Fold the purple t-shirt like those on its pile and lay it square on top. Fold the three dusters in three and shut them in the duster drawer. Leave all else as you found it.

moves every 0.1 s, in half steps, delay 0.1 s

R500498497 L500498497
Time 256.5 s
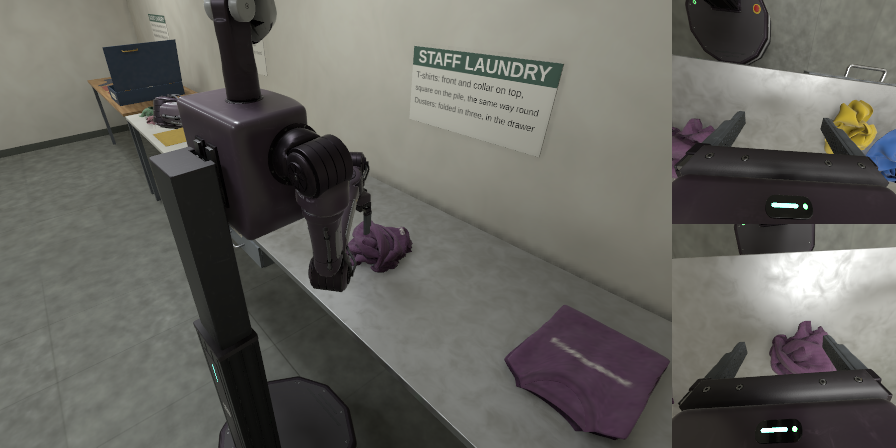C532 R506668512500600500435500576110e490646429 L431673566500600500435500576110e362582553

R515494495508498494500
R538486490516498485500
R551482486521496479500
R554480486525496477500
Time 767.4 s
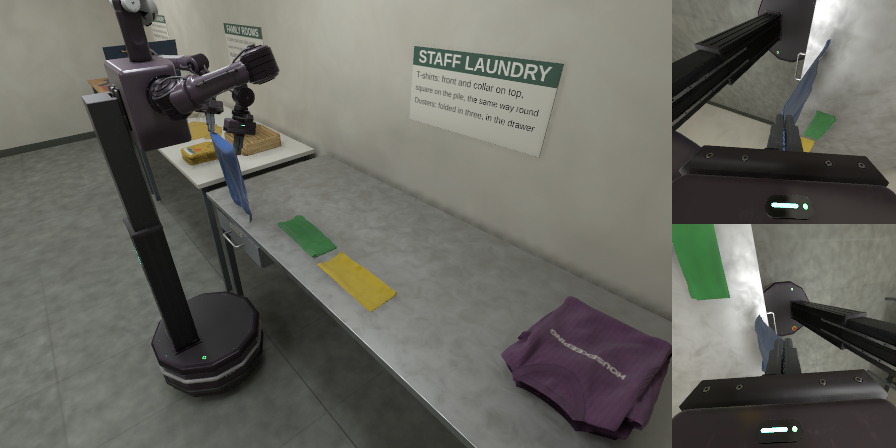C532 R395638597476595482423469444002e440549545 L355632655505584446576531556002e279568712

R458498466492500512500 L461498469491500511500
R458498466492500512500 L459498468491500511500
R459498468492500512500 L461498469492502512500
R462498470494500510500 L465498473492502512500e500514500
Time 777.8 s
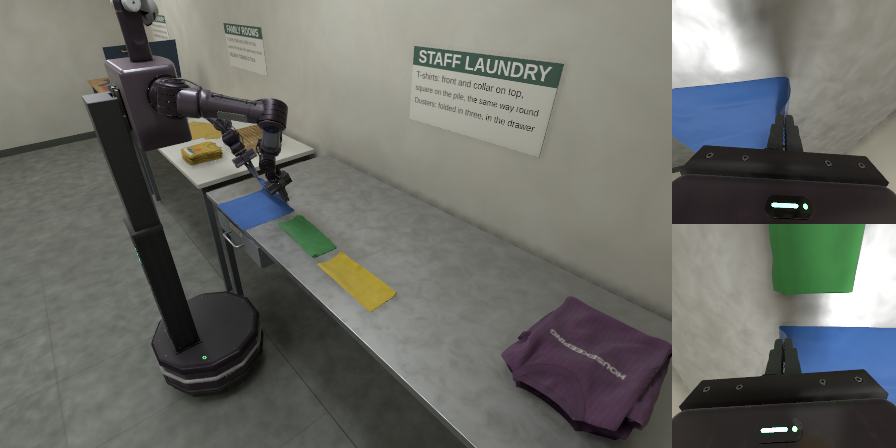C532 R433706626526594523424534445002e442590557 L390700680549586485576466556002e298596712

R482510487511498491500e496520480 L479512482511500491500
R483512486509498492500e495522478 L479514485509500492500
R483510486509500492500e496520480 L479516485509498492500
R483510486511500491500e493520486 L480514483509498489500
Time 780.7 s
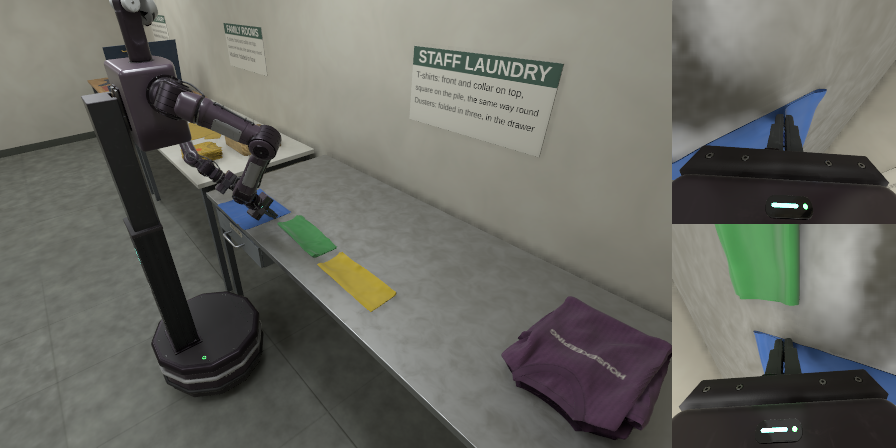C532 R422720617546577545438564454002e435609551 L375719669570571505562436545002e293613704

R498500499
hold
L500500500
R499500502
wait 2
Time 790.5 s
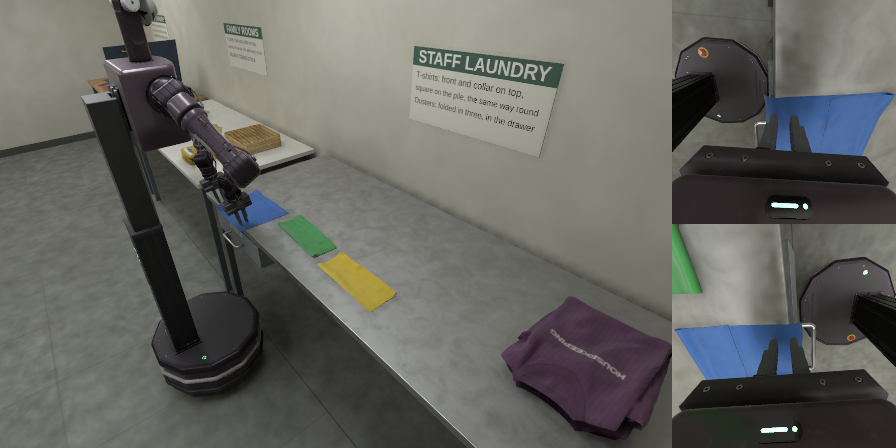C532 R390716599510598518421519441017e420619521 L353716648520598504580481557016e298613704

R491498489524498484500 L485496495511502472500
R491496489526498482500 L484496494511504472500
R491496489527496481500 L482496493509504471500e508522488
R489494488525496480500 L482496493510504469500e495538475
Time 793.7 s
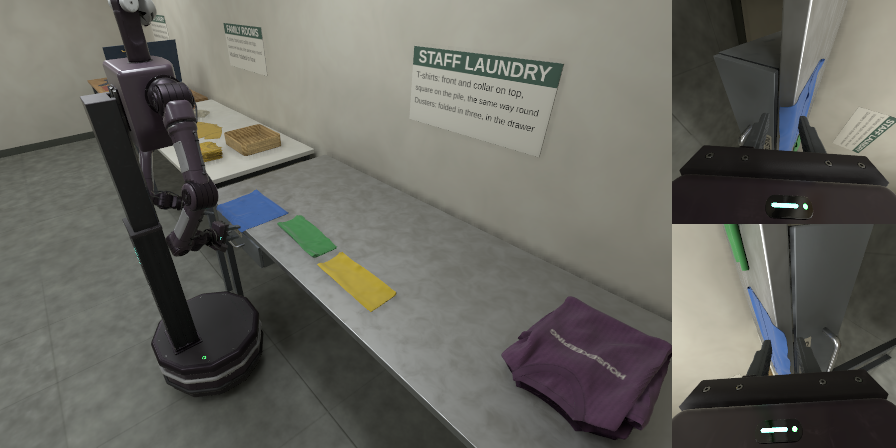C532 R384722592550535579470593477035e385638517 L344724645590535524531407522042e277638667

R509500505e500496494 L508500507e493496502
R509498505e499496492 L506498505e496496505
R506498505e501498496 L507498504e497498503
R508500507e503498497 L508500507e497498503
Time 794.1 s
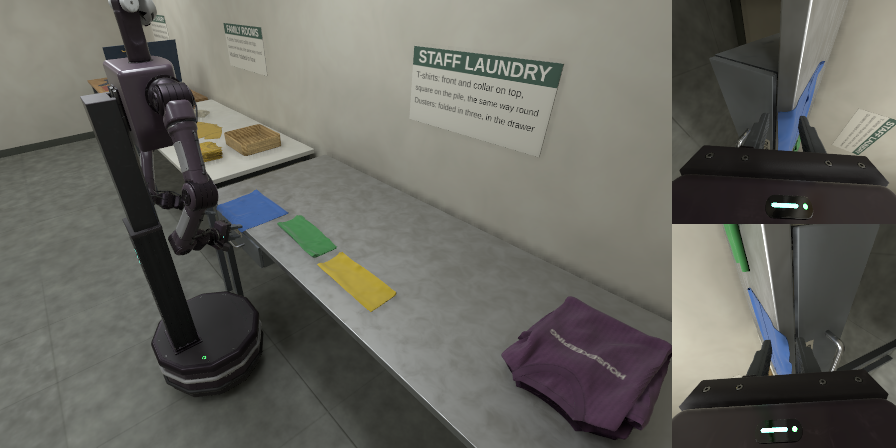C532 R386722594550535579470593478035e386638517 L346724647590536524530407522042e277638667

R510500506e503498497 L508500507e497496503
R509500505e503498497 L508498507e496496505
R508498507e501498496 L508498507e497496503
R506498505502500501497e501498496 L506498505500500500497e497496503
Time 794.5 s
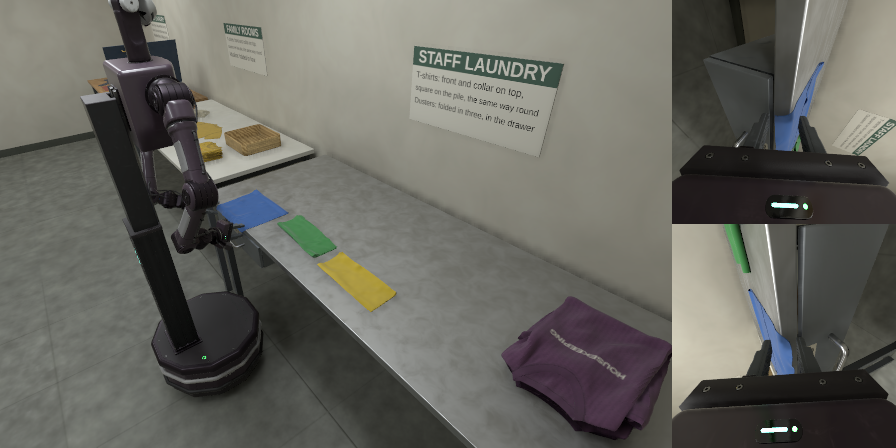C532 R388722595550535579470593477035e386637516 L348724648590536524531407522042e276637668

R503496503e500496494 L502494501500500500497e492496503
R500494500500500500500e498496490 L498490499e489494504
R498492499e496494489 L498488499e488492505
R498492499e498494490 L498488499500500500497e489492504
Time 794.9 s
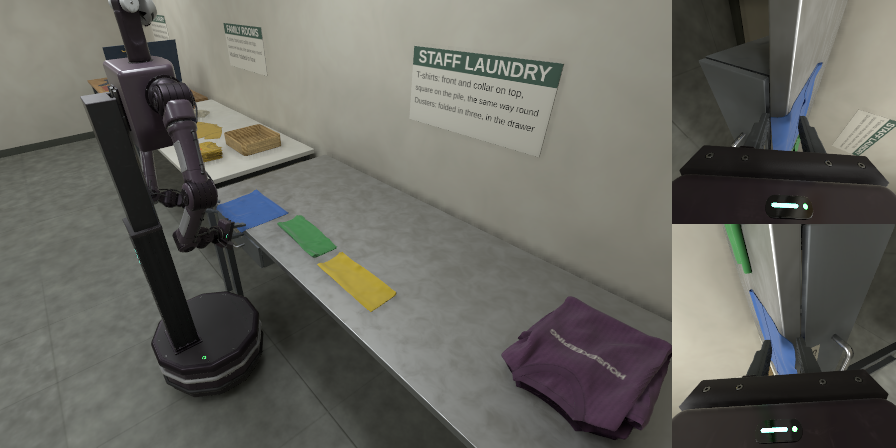C532 R389722596550535579470593478035e386636515 L349723649590536524531407522039e274636669

R498492499500500500497 L497488497e489492504
R498492499 L498488496500502500497e489494504
R498492499500500500497 L498488499e489494504
L499492502501500498497
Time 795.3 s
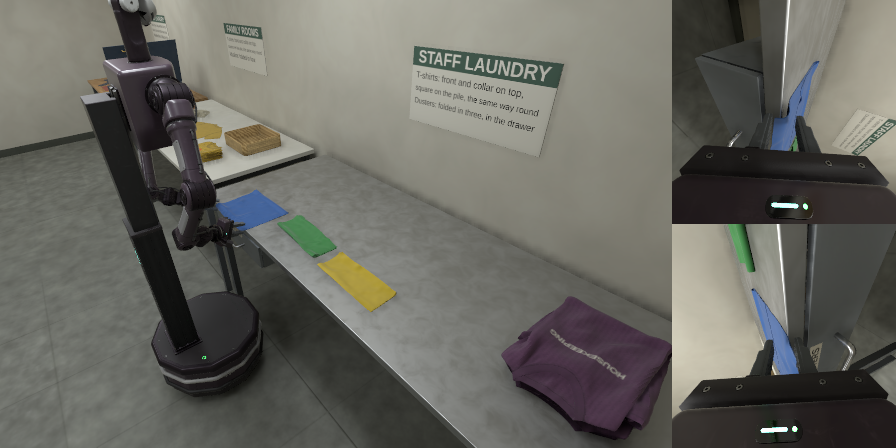C532 R389720596550535579470593478029e386635513 L348720648590536524531408522033e272635670

R498498499500500500497
L500500497500500500497
R500498500500500500497
L498498499500500500497
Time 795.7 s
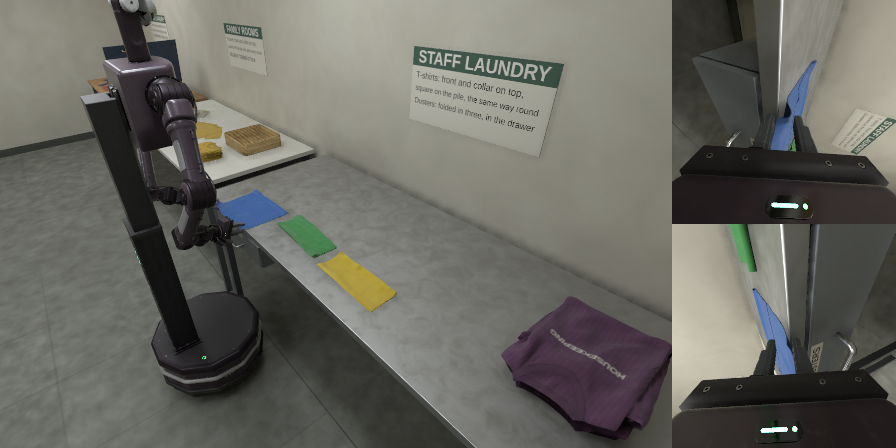C532 R389719596550535579470593478023e386635513 L348719648590535524531407522027e271634670

R500500500
L500500500500500500497
hold
L500500500500500500497
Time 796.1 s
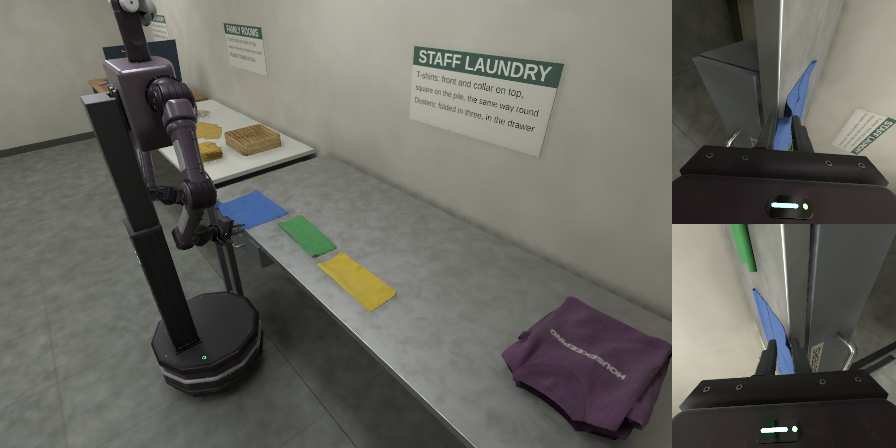C532 R389719596550536579470593478020e386635513 L348719648590536524531407522021e271634670

R498500499500500500497
R498500499500500500497
R500498500500500500497
R500498500500500500497 L498498499500500500497
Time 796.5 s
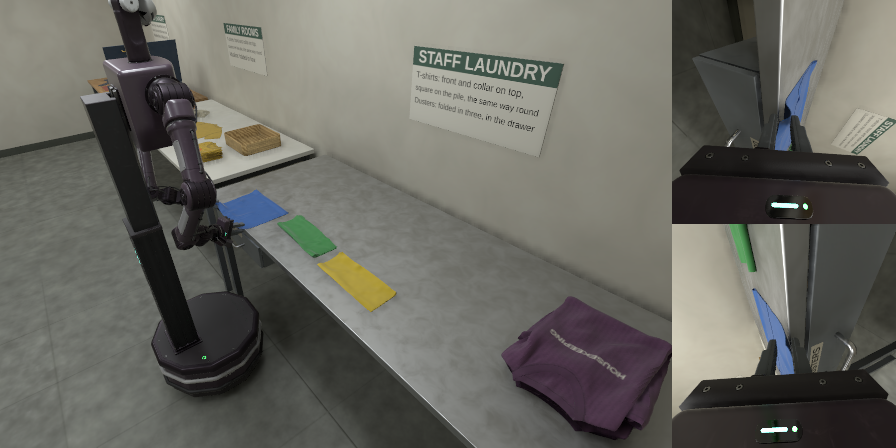C532 R389719596550536579470593478020e386635513 L348719648590536524531407522018e271634670

R498500499 L498500499500500500497
R498502499501500498497 L498502499498500499497
R498502499 Le492500491
R498502499500500500497 L498502499500500500497
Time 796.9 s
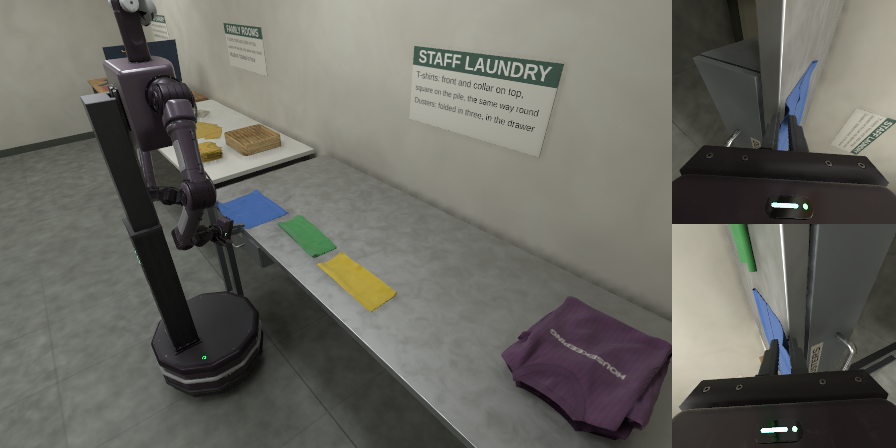C532 R389720596550535579470593478014e386635513 L348720648590535524530407523012e271634670

R498502499
R498504499500500500497 L500502500500500500497
L500502500
R498502499500500500497 L498502499500500500497
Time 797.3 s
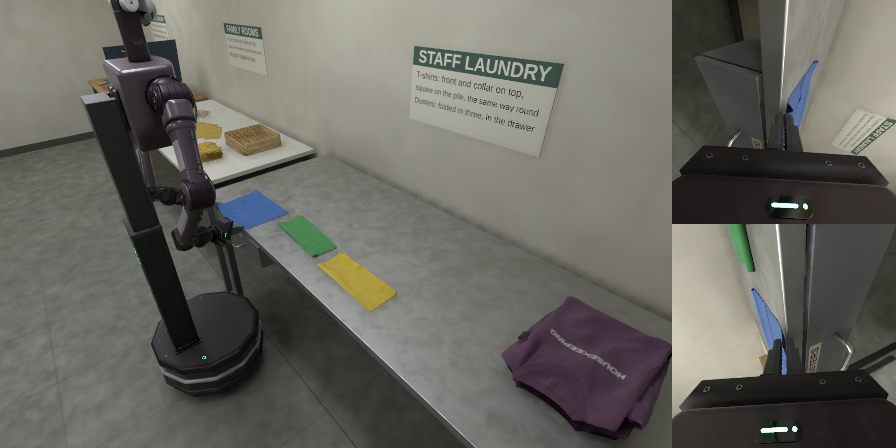C532 R389720596550535579470593478006e385636513 L348720648590535524530407523002e270634669

R498502499 L498502499
L498502499
L498500499501498498506
hold
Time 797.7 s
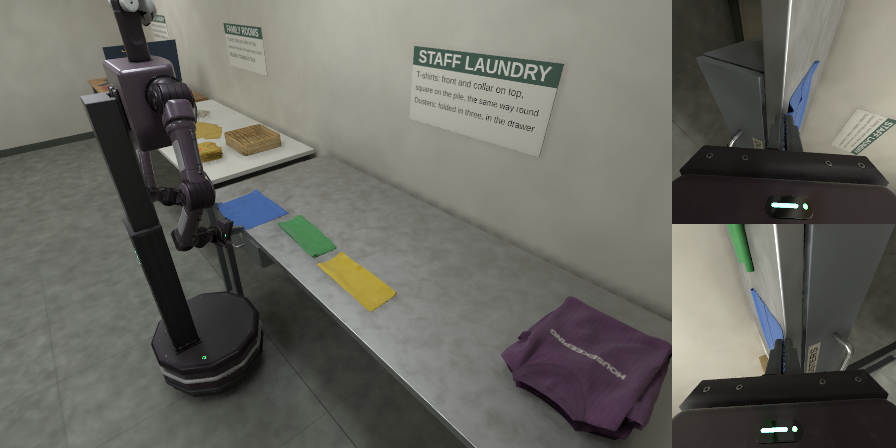C532 R388721596550535579470593478002e385636513 L348721648590535524530407523002e270634668

R498500499500502500506 L498500499500500500500
hold
R500500500
hold
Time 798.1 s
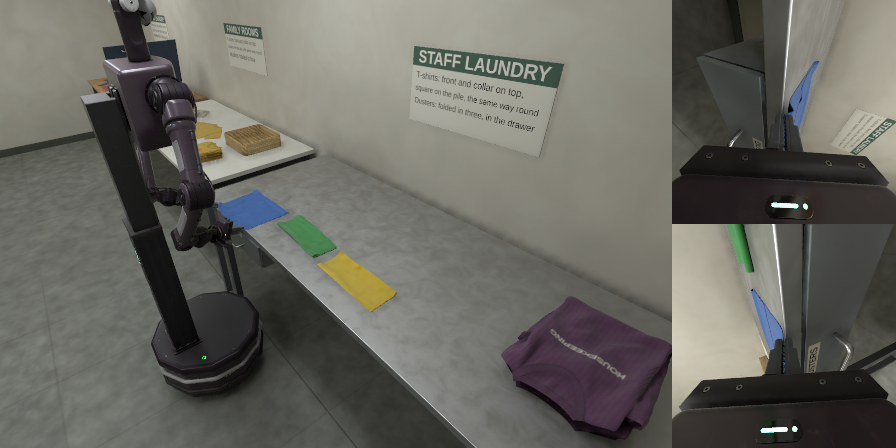C532 R388721595550535579470593478002e384636514 L348721648590535524530407523002e270635668

R500500500
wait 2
R502490501495498506500 L502490501495500506500
R506480502490498512500 L502480504491500513500
R507476504487500515500 L503478505488500516500
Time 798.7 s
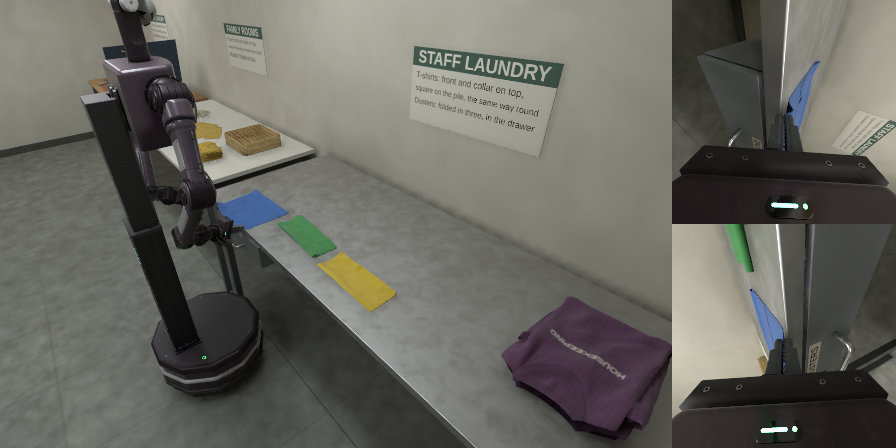C532 R389719596549539578467591475002e386635513 L348719648589539524533409525002e270634669

R505478504488500516500 L505478504487502515500
R505478504488498516500 L502476501487502515500
R506476502488498516500 L503476503488502516500
R507476504488500516500 L506478505488500516500
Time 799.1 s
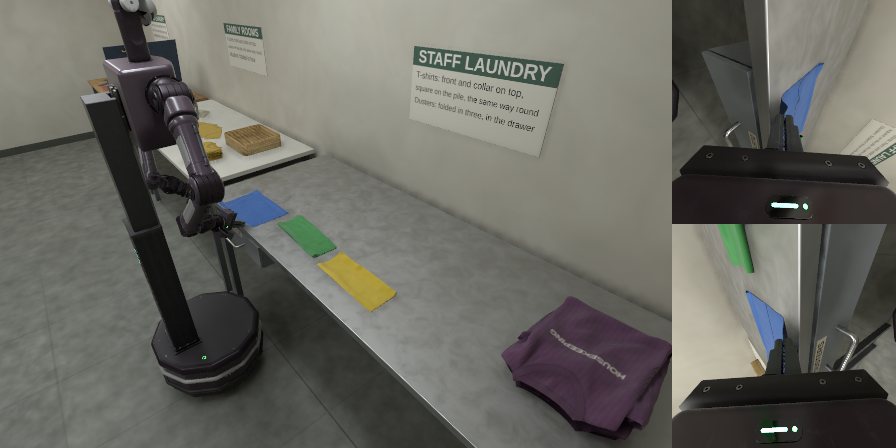C532 R390715597543552574456584467002e395628507 L349714649584552519544416533002e267626680

R511478509487500518500 L510478506486500517500
R512480510487500518500 L512480508486500517500
R513480509486500517500 L512480510487500518500
R513480509486500517500 L512478510487500518500
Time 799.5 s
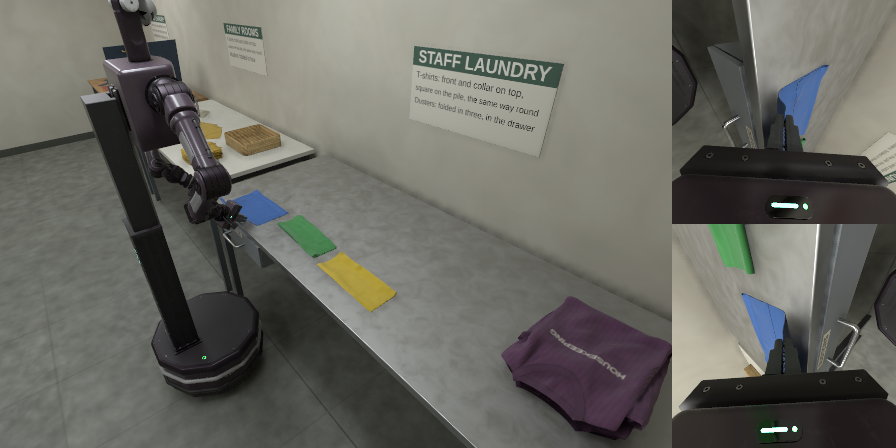C532 R393710598535564569445573460002e403621504 L351710651576564513555426540002e266619688

R512478510486500519500 L513478509486502519500
R511478509486500519500 L510478506484502518500
R511478509487500518500 L512478508486500517500
R512482510487500518500 L513482509487500518500
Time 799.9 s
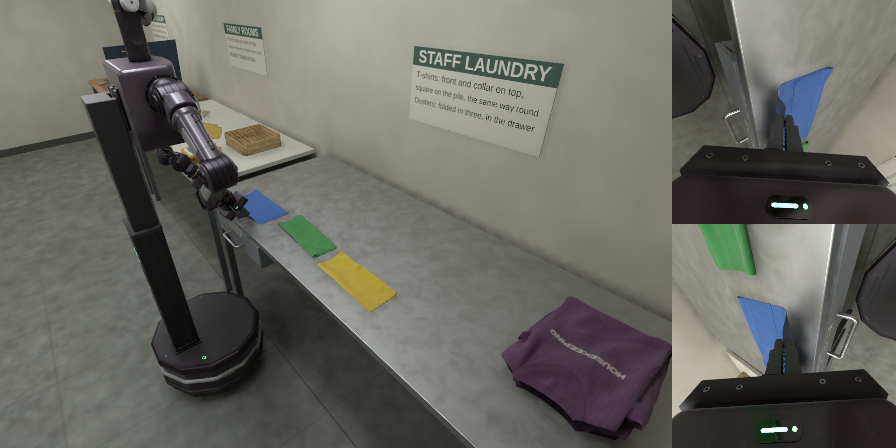C532 R396705601525575561436560453002e409614502 L354705653566575506564440547002e266611694

R517486514487500518500 L517486514487500518500
R519488514484500518500 L519488514486500519500
R519488514484500518500 L519488514486500519500
R519488514484500518500 L517488514487500521500
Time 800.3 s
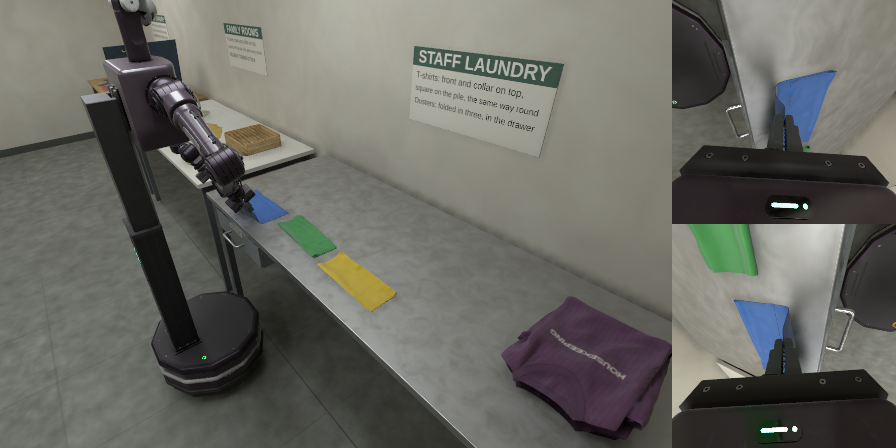C532 R400702604515584553428546447002e415608502 L358702656555584498572454553002e268605699

R518488513484498518500 L515486513487500521500
R515486513484498518500 L518486513487500518500
R518488513484500518500 L518488513487500518500
R519494514486500517500 L519494514487500518500
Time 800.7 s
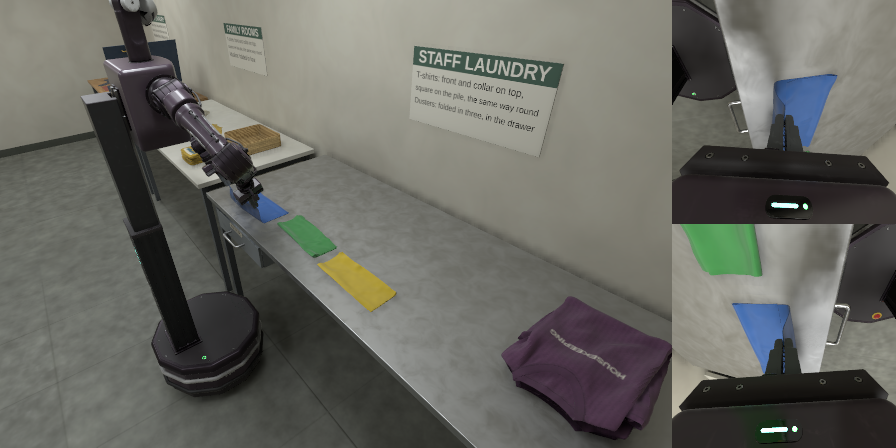C532 R404700607503590543424530443002e419607506 L363700659543590491577470556002e272603702

R518498516486500517500 L519500514487500518500
R519500514486500517500 L519502514489500519500
R521500515486500517500 L520500517489502519500
R521502515487500515500 L521500518489502519500
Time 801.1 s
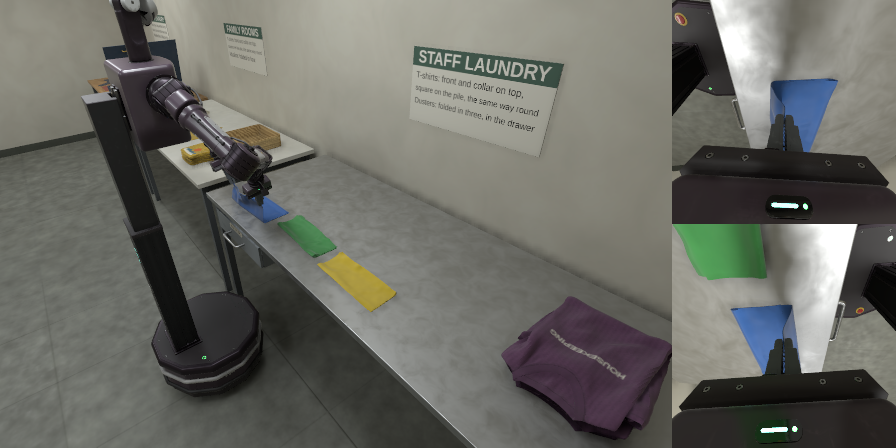C532 R410699611490594533420512441002e424611516 L368699663528594481580488559002e283608704

R520500517485500514500 L521500515487500518500
R520500517484500515500e521510555 L521500515488500516500
R521500515487500515500 L519500514490500518500
R519506514488500514500 L519506514490500515500
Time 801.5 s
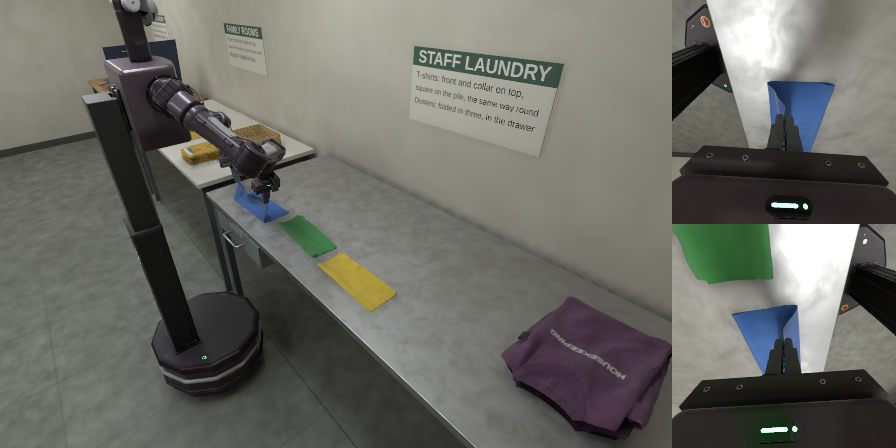C532 R415700615479595523420497441002e428613527 L373700667515595473581504559002e294611705

R518512513488500514500 L519512514490500515500
R518514513488500514500 L518514513490500515500
R518514513490500512500 L519514514491500513500
R518514513490500512500 L519514514491500513500
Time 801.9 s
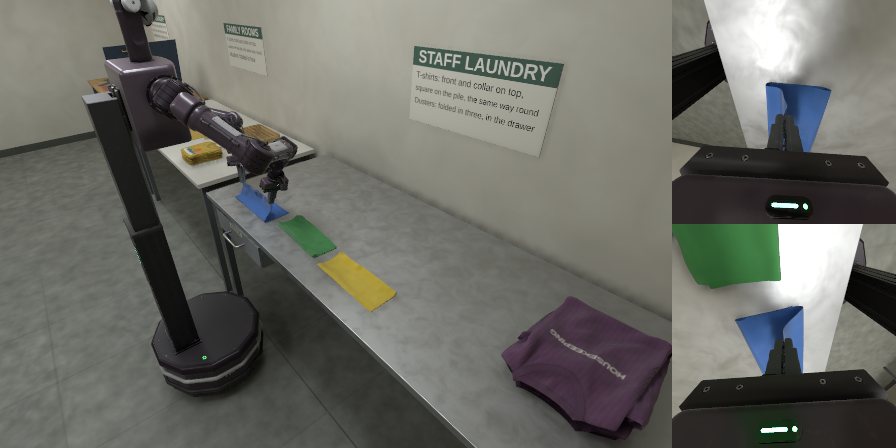C532 R419703618469594515421483441002e430616538 L378703671505594466579517558002e305614703

R517514514488500514500 L519512514490500512500
R518512516490500515500e508496567 L518514513490500512500
R517514514491500513500e509486569 L515516513490500515500e569494491
R516520512491500511500e507484572 L515520513491500513500e574488490
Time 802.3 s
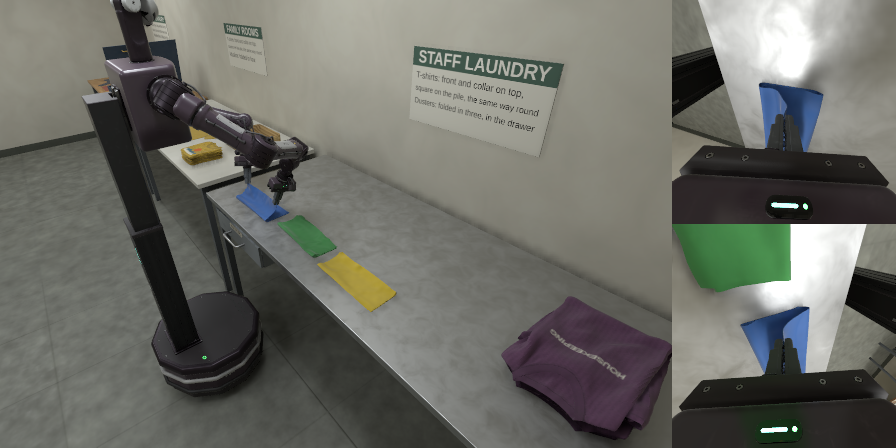C532 R423706621460591509423471443002e431616548 L382706673497591459577528557002e314615702

R515526510491500511500e500486577 L518524513492500512500e575488483
R515526510492500509500e492490583 L515528510494500510500e579490476
R515526510492500509500e483490591 L515526510494500510500e584490467
R512522508493500508500e476492593 L512522510493500508500e579496460
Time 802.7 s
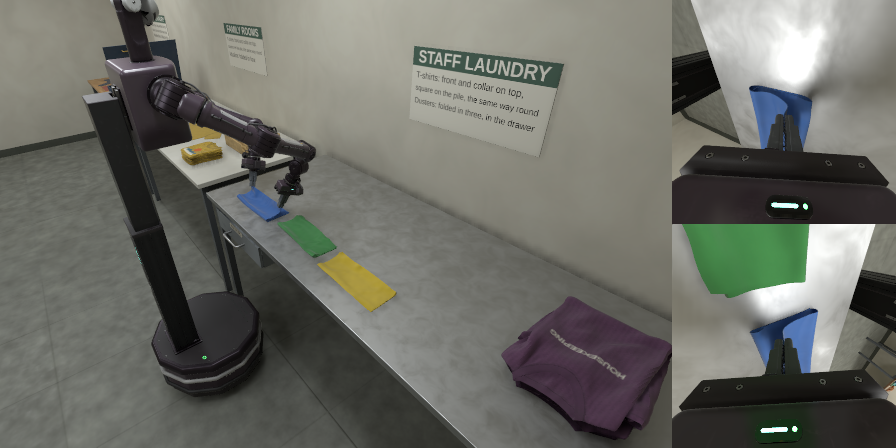C532 R427712624452588503426461445002e431613563 L386712676488588453574539554002e329613698

R505522504493500508500e463496595 L508520507493500508500e577498450
R503518503495500506500 L505516504496500507500e583500437
R509504505 L506506505e564500444
R506494502 L502498501e535498469
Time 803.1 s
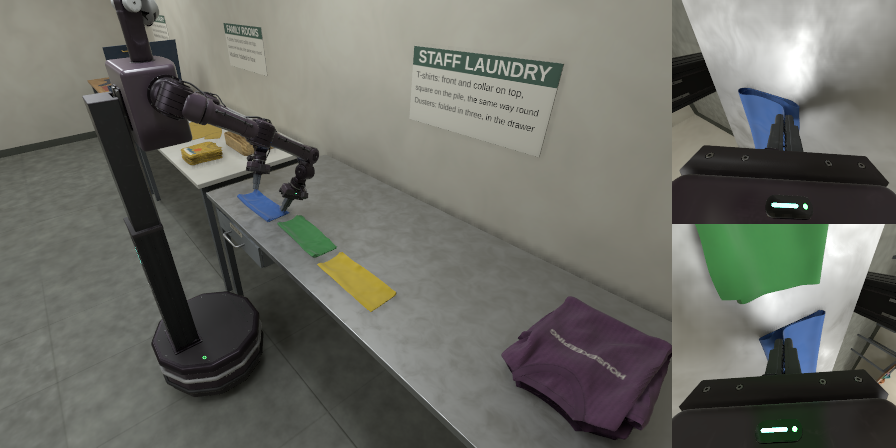C532 R429717626447585499429454447002e424612583 L389716678483585450572545553002e345612688

Le515500486
hold
hold
hold
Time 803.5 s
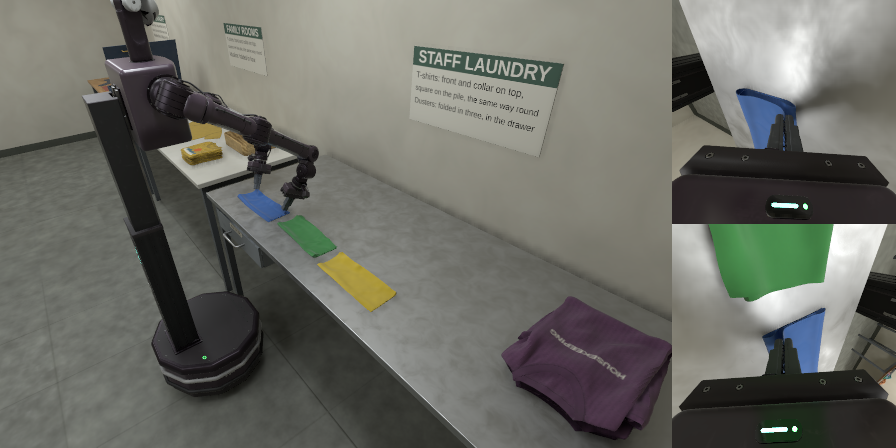C532 R430717626447585499428455447002e421612588 L389716679483585450572545553002e348612685

hold
R494496495500500500513 L494496495500500500513
Le507500495
L495496496e508498497
hold
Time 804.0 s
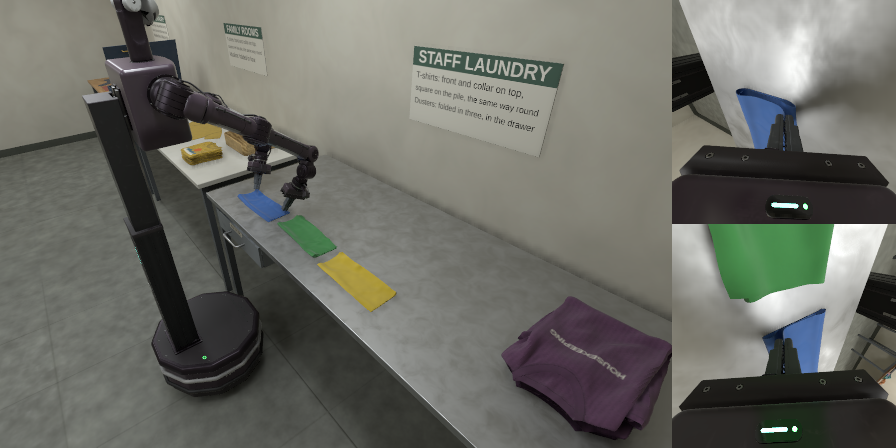C532 R430717626447585499428455447002e420612589 L389717679483585450572545553002e348612685

hold
hold
hold
Re507496495
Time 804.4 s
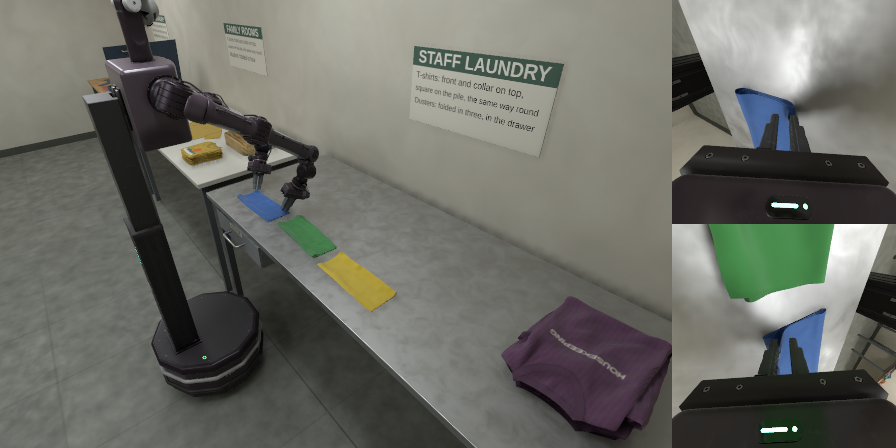C532 R430717626447585499428455447015e421612588 L389717679483585450572545553015e349612685

hold
R494496495 L495498496e509496492
Re503498500 Le511496494
R494498495
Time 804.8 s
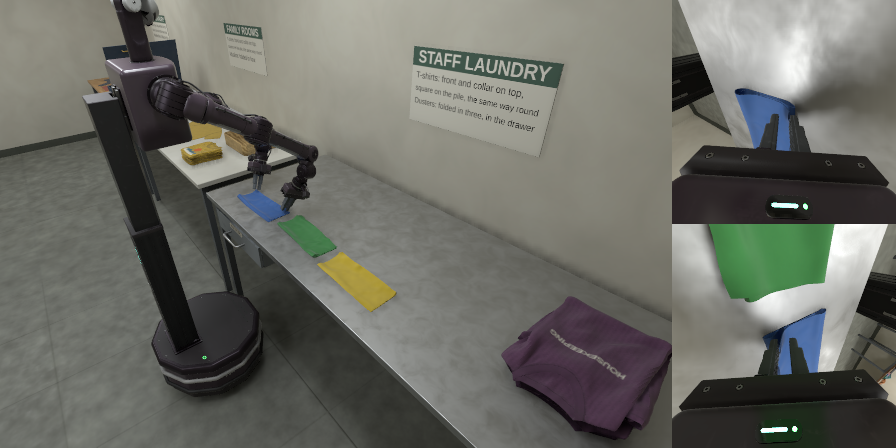C532 R430717626447585499428455447015e422612588 L389717679483585450572545553015e349611685

R497494495500500500505e504494498 L494494498500498500505
R498486496 L496486502e505490504
R504478495 L498478506500500500500e503484508
R505476497e518484489 L498476506e502484510
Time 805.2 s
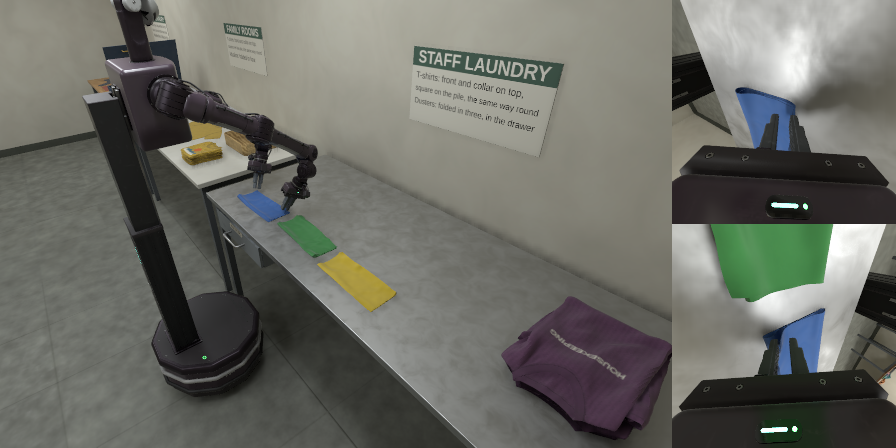C532 R431716626447585499429454447017e424610586 L390715680483585450572545553015e349610686

R507472495500500500504 L498474506500500500504e501484511
R508464494 L498466509500500500500e497476519
R510456495e528470479 L499456510e495468525
R510454495e530464481 L497454510e495466522
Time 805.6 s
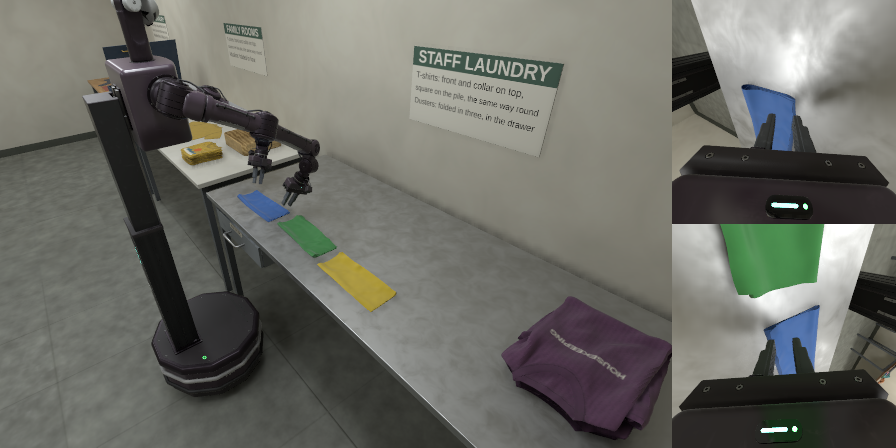C532 R434709626447585499428455447024e428606582 L390709683483585450572545553024e347606691

R507458495500500500500e518470492 L496458507e498470517
R503476497e505482504 L496476505
R498492496e497498510 L496492499
Re492504512
